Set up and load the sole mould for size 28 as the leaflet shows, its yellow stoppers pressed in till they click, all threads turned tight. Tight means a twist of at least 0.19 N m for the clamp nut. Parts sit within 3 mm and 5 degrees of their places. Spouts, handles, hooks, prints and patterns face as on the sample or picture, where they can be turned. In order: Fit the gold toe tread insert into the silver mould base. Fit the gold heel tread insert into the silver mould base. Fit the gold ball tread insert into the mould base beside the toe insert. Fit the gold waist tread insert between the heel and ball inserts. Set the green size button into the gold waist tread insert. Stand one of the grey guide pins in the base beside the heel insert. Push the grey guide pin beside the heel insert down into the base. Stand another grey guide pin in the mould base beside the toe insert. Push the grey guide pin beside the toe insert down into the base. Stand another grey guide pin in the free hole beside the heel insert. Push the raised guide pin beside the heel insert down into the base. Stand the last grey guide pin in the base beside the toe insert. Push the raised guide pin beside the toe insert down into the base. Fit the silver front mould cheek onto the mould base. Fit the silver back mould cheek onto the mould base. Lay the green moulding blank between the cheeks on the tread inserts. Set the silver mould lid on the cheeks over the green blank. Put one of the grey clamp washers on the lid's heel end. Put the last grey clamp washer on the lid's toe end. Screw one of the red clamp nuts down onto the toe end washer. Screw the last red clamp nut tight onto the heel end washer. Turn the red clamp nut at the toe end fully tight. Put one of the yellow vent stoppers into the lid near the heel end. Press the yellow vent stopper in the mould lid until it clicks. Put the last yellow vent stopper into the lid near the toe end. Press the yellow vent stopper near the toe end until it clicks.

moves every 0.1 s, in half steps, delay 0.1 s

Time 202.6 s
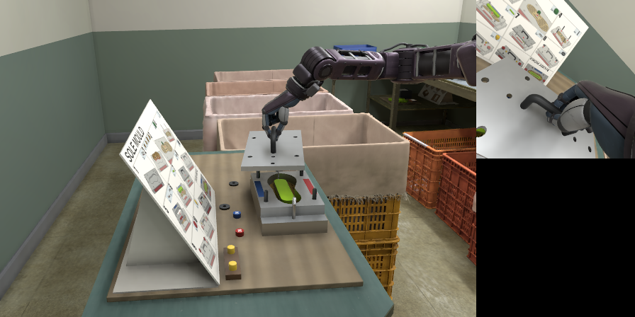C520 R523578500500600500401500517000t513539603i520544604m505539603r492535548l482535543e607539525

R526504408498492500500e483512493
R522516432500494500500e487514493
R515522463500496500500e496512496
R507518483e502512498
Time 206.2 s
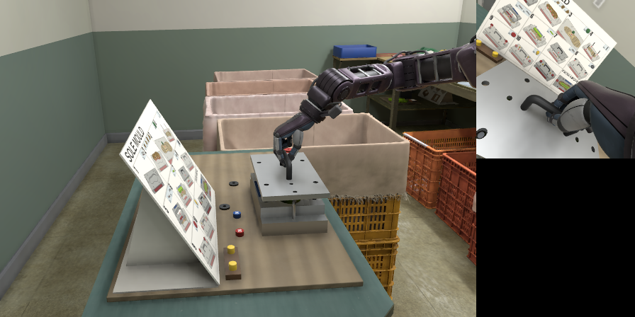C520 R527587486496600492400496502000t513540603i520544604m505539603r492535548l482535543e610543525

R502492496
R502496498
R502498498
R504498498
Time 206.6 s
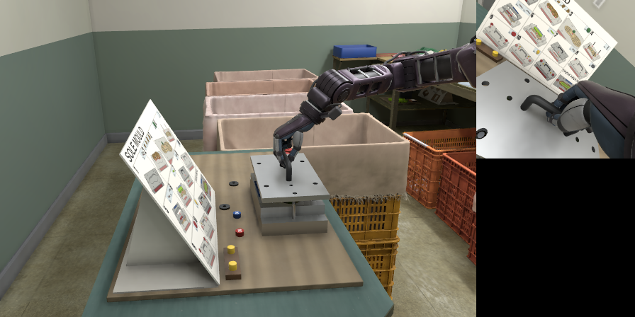C520 R527589486496600492400496502000t513540603i520544604m505539603r492535548l482535543e610544525

R504498496
R504498496
R502500496
R502498496
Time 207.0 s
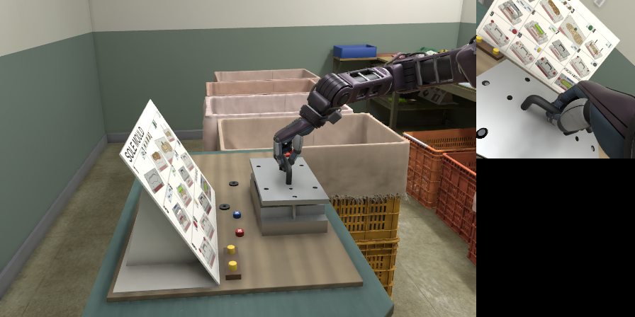C520 R527591486496600492400496502000t513540603i520544604m505539603r492535548l482535543e610544525

R502498496
R504498496
R504500496
R504502496
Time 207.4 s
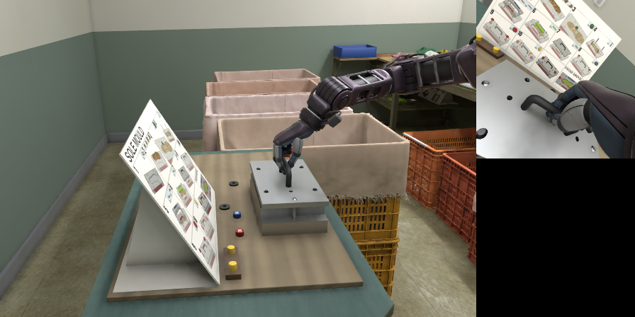C520 R527592486496600492400496502000t513540603i520544604m505539603r492535548l482535543e610545525

R504506498
R502510498
R502488498500500500500
hold
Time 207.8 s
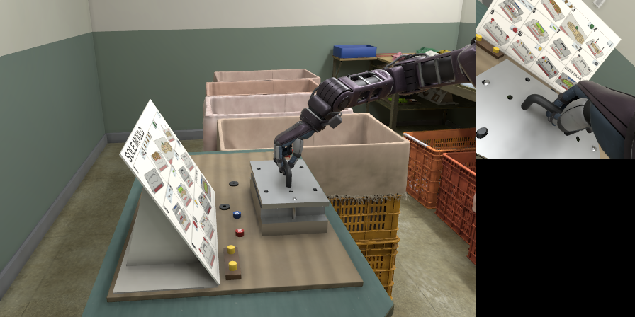C520 R528592486496600492400496502000t513541602i520544604m505538603r492535548l482535543e610545525

hold
hold
hold
hold
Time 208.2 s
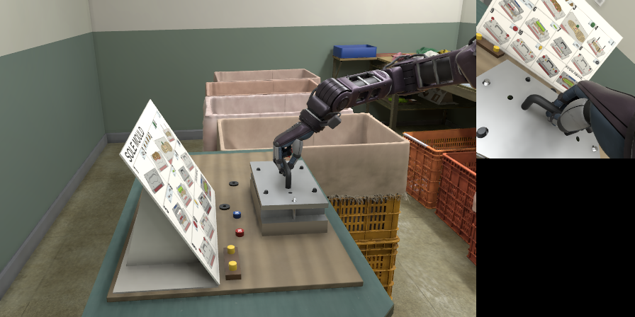C520 R527592486496600492400496502000t513541602i520544604m505538603r492535548l482535543e610545525

R502486498500500498500
hold
hold
R502486496500500500500
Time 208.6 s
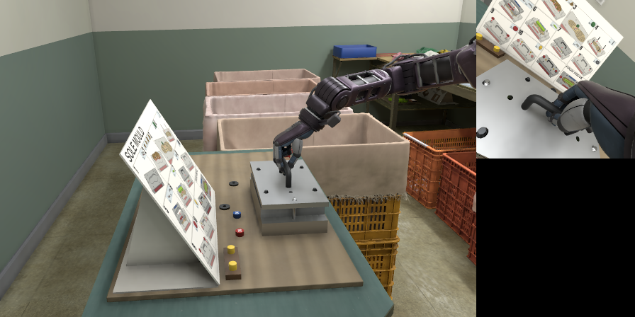C520 R527592486497600492400498502000t513541602i520544604m505539603r492535548l482535543e610545525

hold
hold
hold
hold
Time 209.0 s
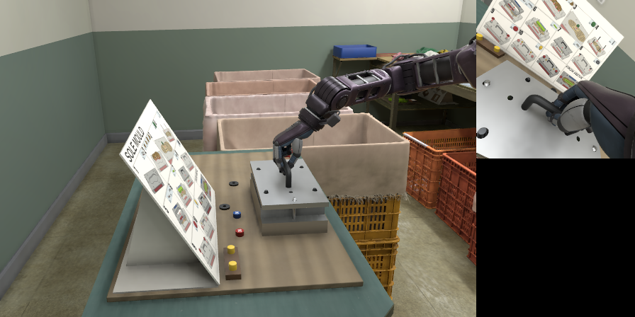C520 R527592486498600492400498502000t513541602i520544604m505538603r492535548l482535543e609545525

R502484498
R502486498
R502490498
R504498498
R504500496
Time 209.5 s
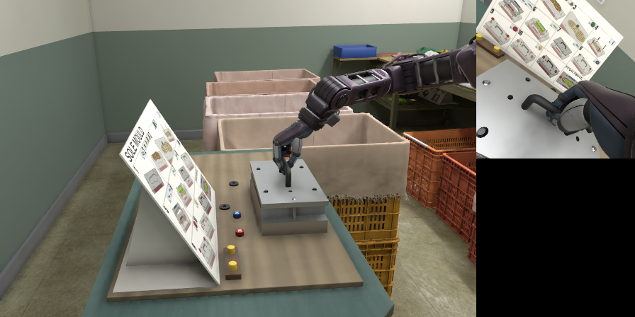C520 R527592486498600492400498502000t513541602i520544604m505538603r492535548l482535543e609545525

R502500498
R502498498
R502496498
hold
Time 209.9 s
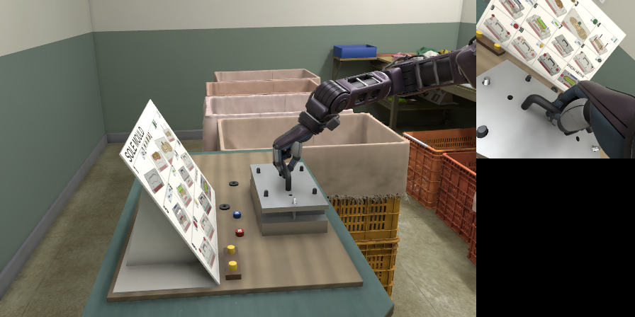C520 R527595486498600492400498502000t513541602i520544604m505538603r492535548l482535543e609546524

hold
R502500496t503520489i497489496m499491495
Rt500499500i500499500m500499500
Rt500498500i500502500m500502500
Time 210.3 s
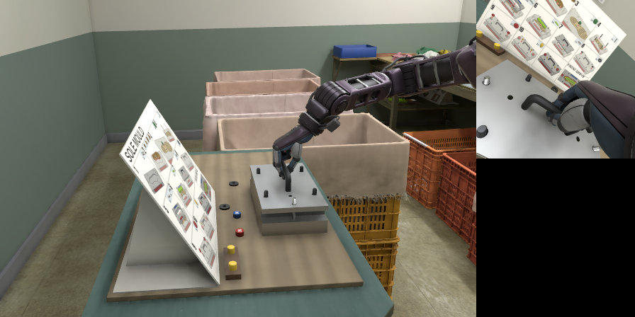C520 R527595486497600492400497502000t514539603i519546605m505539603r492535548l482535543e609546524

Rt500496500i501503499m500504500
Rt499490500i501510499m500513500r500500501l500500501
Rt499483501i500516500m500521501r500500503l501498502
Rt498484502i500510501m500518502r500499503l500498504
